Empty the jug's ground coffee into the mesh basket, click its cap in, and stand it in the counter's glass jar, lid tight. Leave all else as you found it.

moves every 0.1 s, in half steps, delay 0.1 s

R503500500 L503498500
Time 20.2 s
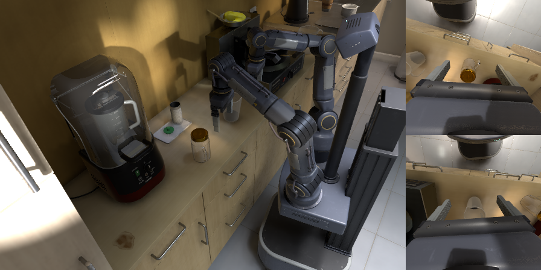C541 R542688543500600500457500410110e616651558 L503678472500600500457500410110e557652425

L503500500
Re501492501 Le503492497
Re504484501 Le505484494
R501500499e506476503 Le507476493
Re506472503 Le508472491
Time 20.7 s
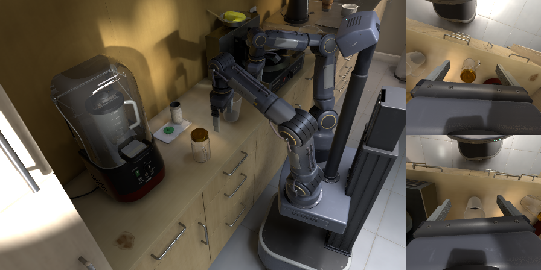C541 R542688543500600500457500410110e616649558 L503678472500600500457500410110e557650425

Re507466501 Le508466491
R503500500e507464501 L501500499e509464490
Re506460503 Le508460491
Re504460504 Le508460491
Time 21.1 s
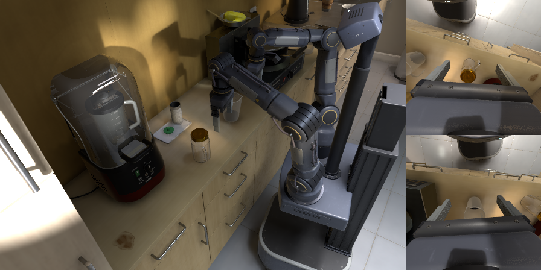C541 R542688543500600500457500410110e618642558 L503678472500600500457500410110e559643423

Re503460503 Le507460493
Re504462501 Le505462494
Re501466501 L503498500e504466496
R503498500e501472501 Le503472497
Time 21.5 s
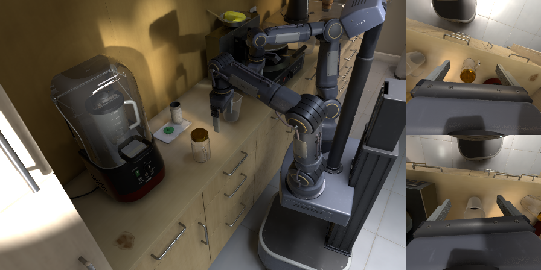C541 R542689543500600500457500410110e619634559 L503679472500600500457500410110e561635421

Re500478500 Le503476497
R501496499
Re500492500 L503496500e500492500
R503498500
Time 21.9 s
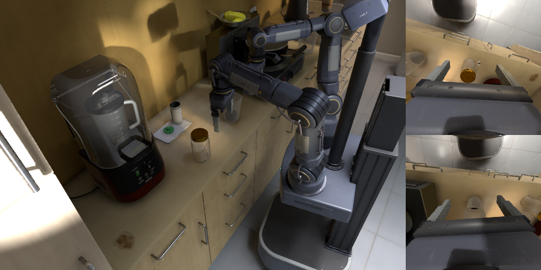C541 R542688543500600500457500410110e619629559 L503679472500600500457500410110e561630421

hold
hold
hold
B500501502
B501502509
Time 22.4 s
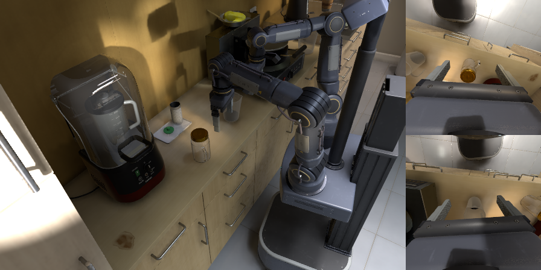C541 R542688543500600500457500410110e619628559 L503678472500600500457500410110e561629421

L501500499 B502505520
B502508530
B503511539
B504513548
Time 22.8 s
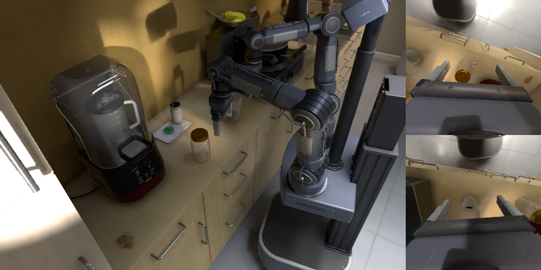C541 R537688537500600500462500408110e613628557 L502678465500600500462500408110e563629416

L501498499 B504515556
B504516564
B504518569
B505519574
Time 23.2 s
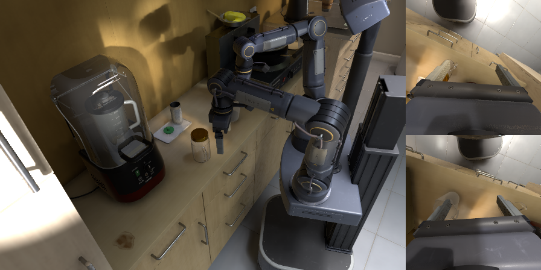C541 R525688519500600500478500403110e596628551 L503678441500600500478500403110e571629404

B505520576
B505521579
B505521579
B506521580
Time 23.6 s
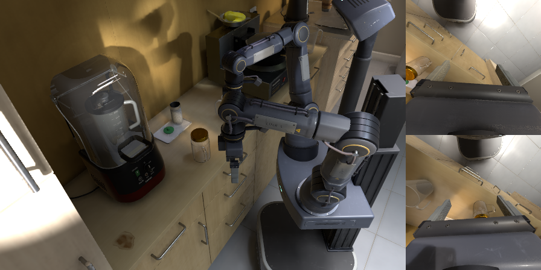C541 R514688490500600500501500400110e576628538 L509678409500600500501500400110e584629389

B506520577
B505519570
B504518566
B504516562
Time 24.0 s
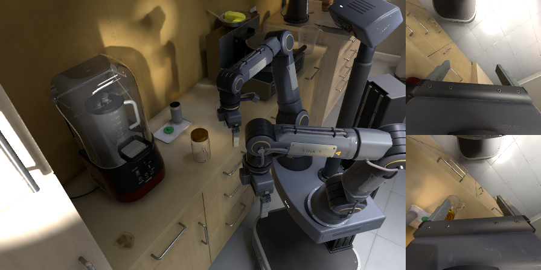C541 R509688459500600500524500403110e558628520 L523678380500600500524500403110e601629377

B504514555
B503512546
B503510537
B502507527
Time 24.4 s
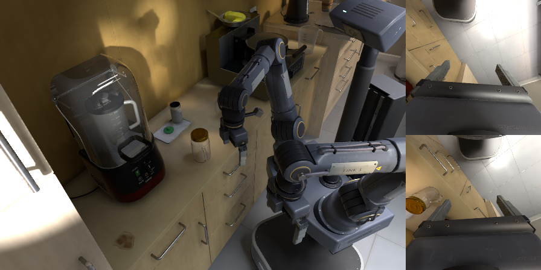C541 R510688437500600500540500408110e548628505 L538678361500600500540500408110e615629371

B501504517
hold
hold
hold
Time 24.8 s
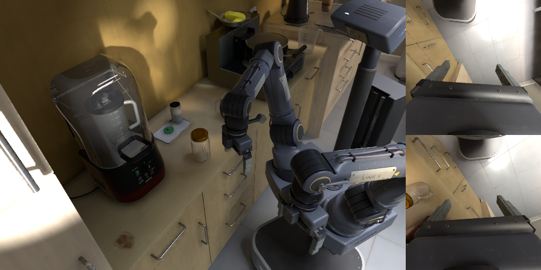C541 R512688429500600500545500411110e546628500 L544678355500600500545500411110e620629370

hold
hold
R498500523501502499460
R495502547501504499460
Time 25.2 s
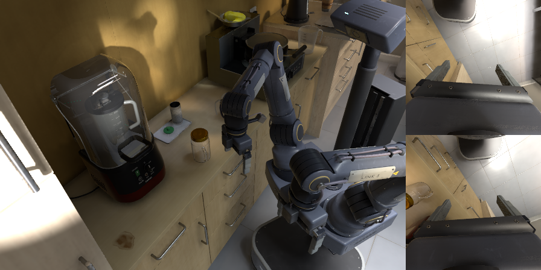C541 R511688430500600500545500411110e546628500 L543678355500600500545500411110e620629370

R494504560500504497460
R491504565501504496500
R489506580503506497500
R488508595504508496460
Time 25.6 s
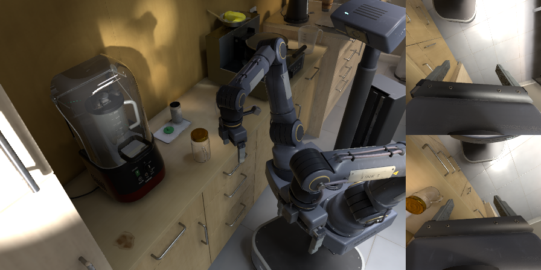C541 R509689443503600501542500409088e550629507 L543678355500600500545500411110e620629370

R487508605503510494461
R487508605503510494500
R487510605504508496500
R487510605504508496500
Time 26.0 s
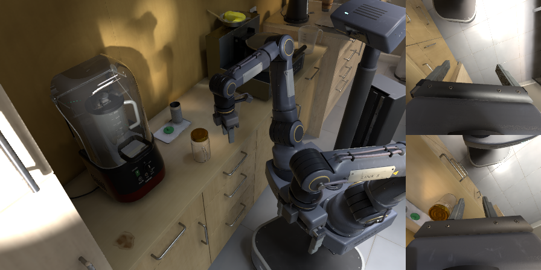C541 R507692466507600502535500406042e559630517 L543678356500600500545500411110e620629370

R486508601503508494500
R486508604503508494500
R487510602503508494500
R487510602503508494500
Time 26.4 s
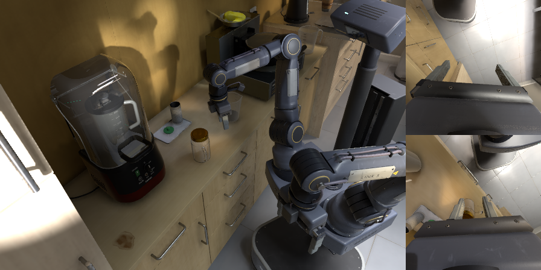C541 R503694488511599503529500404042e566631521 L543678356500600500545500411110e620629370

R486510604504508496500
R486510604504510496500
R486510604503510494500
R486512604503508494500
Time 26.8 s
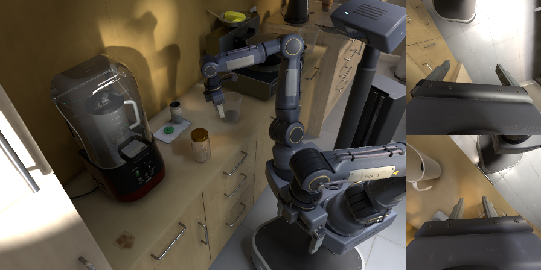C541 R500696511516599504523500403042e568631521 L543678356500600500545500411110e620629370

R486514601501508496500
R486514601501508496500
R487514600503508494500
R487516600503510494500
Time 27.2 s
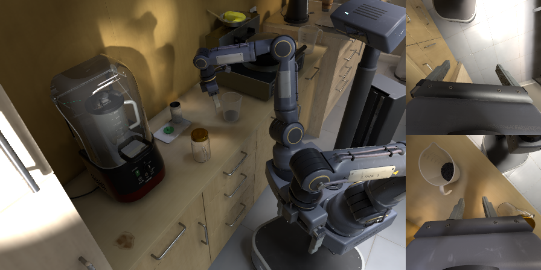C541 R497700533521598503517499401042e562630516 L543678356500600500545500411110e620629370

R487518594503510494500
R489520583503508494500
R492518556
R496516534501502499500
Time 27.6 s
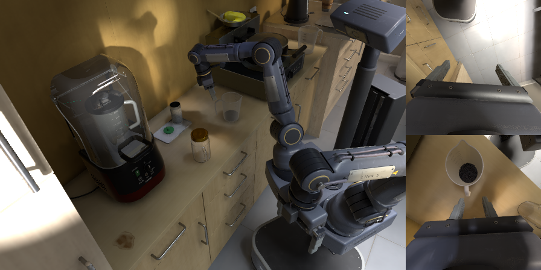C541 R495704552526597502510500401042e547631511 L543678356500600500545500411110e620629370

R499508513
hold
hold
hold
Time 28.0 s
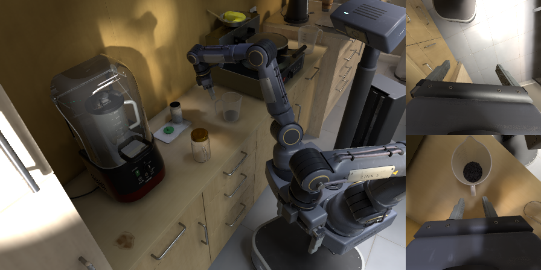C541 R494706555526597502510500400042e542632511 L543678356500600500545500411110e620629370

R503498500
R504496498
hold
hold
R503498500
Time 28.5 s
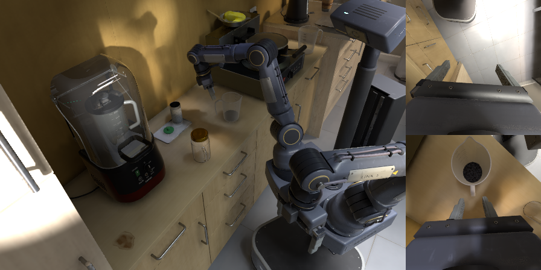C541 R494705555526597503510500400042e543632511 L543678356500600500545500411110e620629370

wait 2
R504512501500502500500
R507528501500504500500
R509546502501504501500
R511558502500504503500
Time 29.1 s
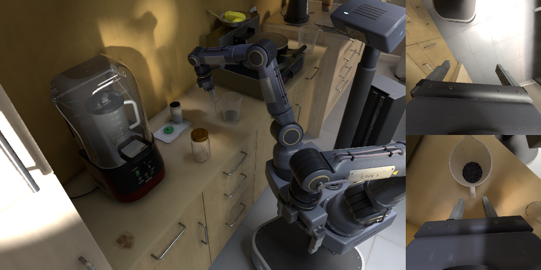C541 R495710555526597502508500400042e542632511 L543678356500600500545500411110e620629370

R513560501499504501500
R513554501500502500500
R510544501
R507530501
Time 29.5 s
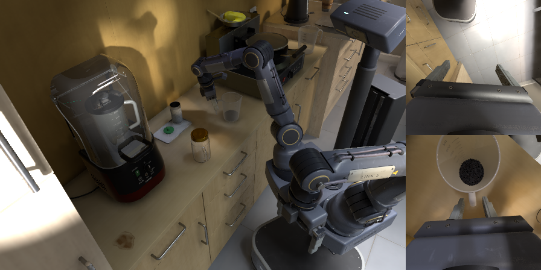C541 R497722556526597502506500400042e539633511 L543678356500600500545500411110e620629370

R506516500
hold
hold
R501496501500500500460
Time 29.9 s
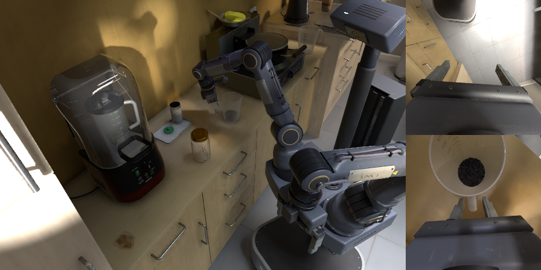C541 R498726556526597502506500400042e537634511 L543678356500600500545500411110e620629370

R501498501500500500460
R503498500500500500460
R503498500500500500466
hold
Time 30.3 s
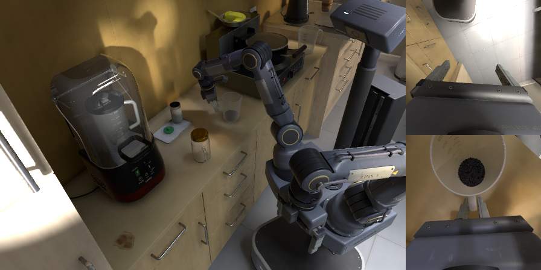C541 R498725556526597502506500400012e537634511 L543678356500600500545500411110e620629370

hold
R503496500
R503486500
R501470499
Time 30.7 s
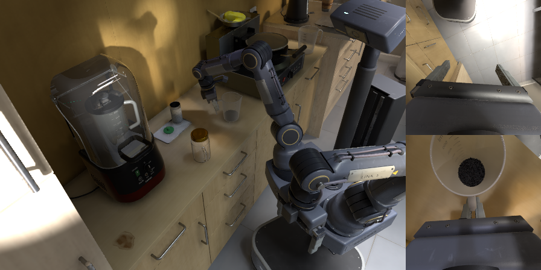C541 R498725556526597502506500400007e537634511 L543678356500600500545500411110e620629370

R501448499
R503434500
R503442500
R503460500
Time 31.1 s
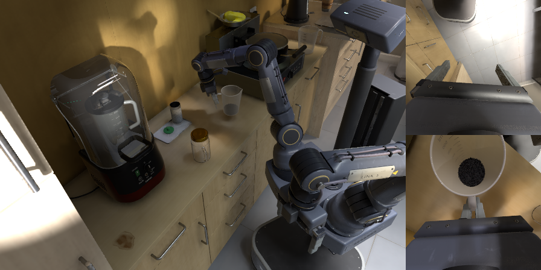C541 R498714556525597502506500400007e542632511 L543678356500600500545500411110e620629370

R503480500
hold
hold
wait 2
R486486498500498506500
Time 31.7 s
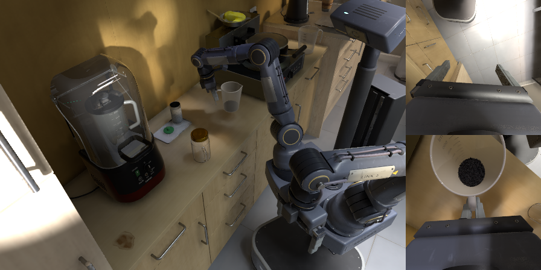C541 R498710556526597502506500400007e544631511 L543678356500600500545500411110e620629370

R470474494499496513500
R456464492498494520500
R446458491497492524500
R434450489497490527500
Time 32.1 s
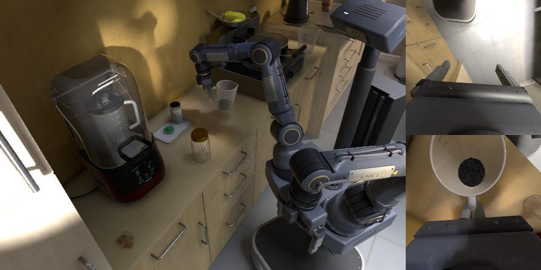C541 R490705555515599501509500400007e546631512 L543678356500600500545500411110e620629370

R424444485497490533500
R420444484494490536500
R424444485493490534500
R424446485493488534500
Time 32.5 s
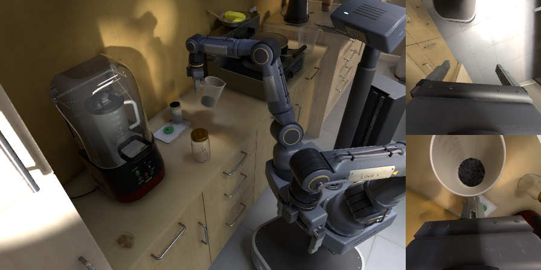C541 R473693552490600498517500401007e546631512 L543678356500600500545500411110e620629370

R423448483493488534500
R427452485493490534500
R429454486492490536500
R431458486490488534500
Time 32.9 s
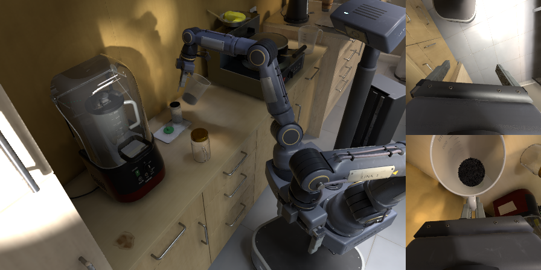C541 R456682548466593491525500403007e543632511 L543678356500600500545500411110e620629370

R434460486489488533500
R437466486489490533500
R441470484489490533500
R446478485489490533500
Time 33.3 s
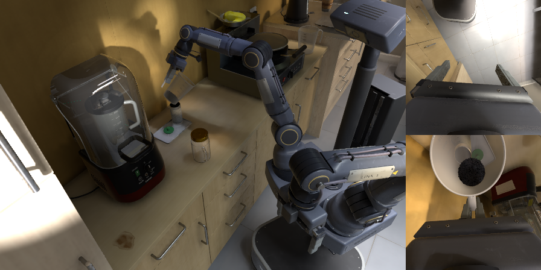C541 R441675545445581480534500406007e538634512 L543678356500600500545500411110e620629370

R450484487487488535500e480510504
R453492489486488533500
R457502488484490532500
R467518489484490532500
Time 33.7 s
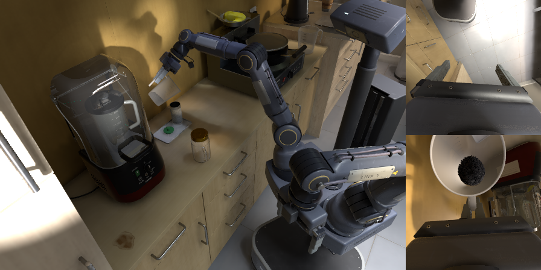C541 R429673542429562467542500409007e534636513 L543678356500600500545500411110e620629370

R476530491486490530500
R488530495488494522500
R497522497493496513500
R501512499
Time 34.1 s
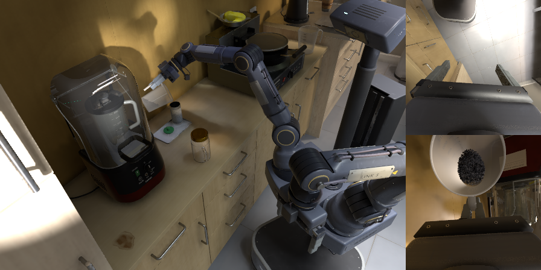C541 R424679541421545458547500412007e531639517 L543678356500600500545500411110e620629370

hold
hold
hold
R504496498499500501500
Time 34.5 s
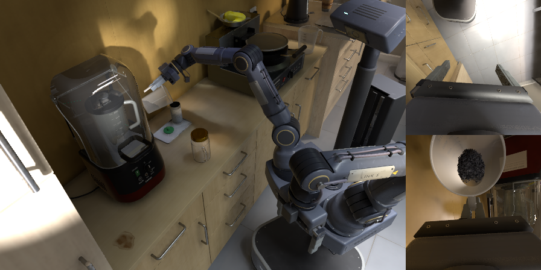C541 R424680541421543457548500412007e530639517 L543678356500600500545500411110e620629370

hold
hold
hold
hold
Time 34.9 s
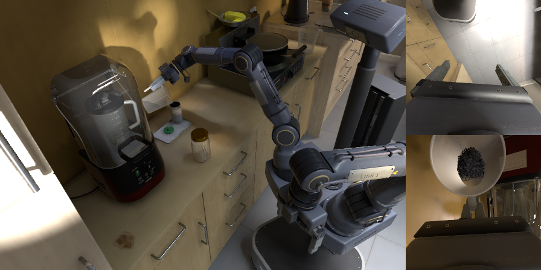C541 R425680541421543457548500412007e530639517 L543678356500600500545500411110e620629370

hold
hold
hold
hold
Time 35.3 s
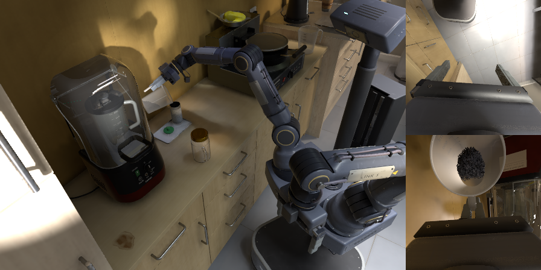C541 R425680541421543457548500412007e530639517 L543678356500600500545500411110e620629370

R509494502496500507500
R517492508492500514500
R525492512490498520500
R529492513487498523500
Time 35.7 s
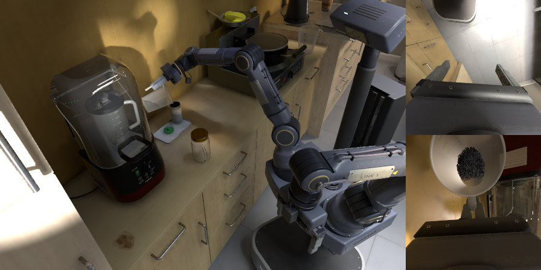C541 R427679542418535455548500412007e532639518 L543678356500600500545500411110e620629370

R530492514487500523500
R527492512488500522500
R522492509492500517500
R513494507495500512500
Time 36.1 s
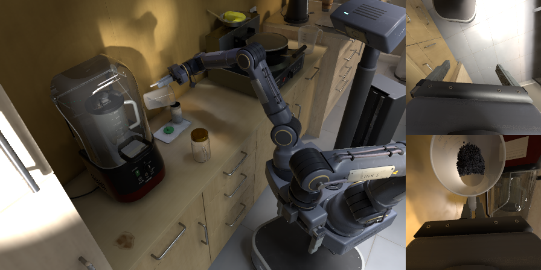C541 R432678545414517453548500412007e534639520 L543678356500600500545500411110e620629370

R512494505495500509500
R513496504495500509500
R513496504495500509500
R512496505495500509500
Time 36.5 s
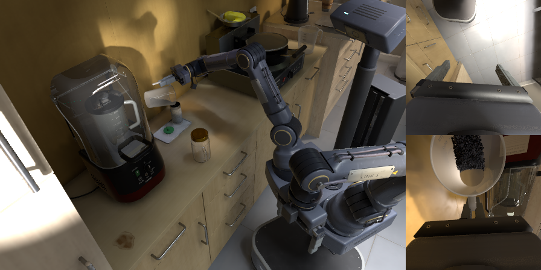C541 R434678546413509452548500412007e534640521 L543678356500600500545500411110e619629370

R512494505495500509500
R514494505495500509500
R514496505495500509500
R512496505496500510500
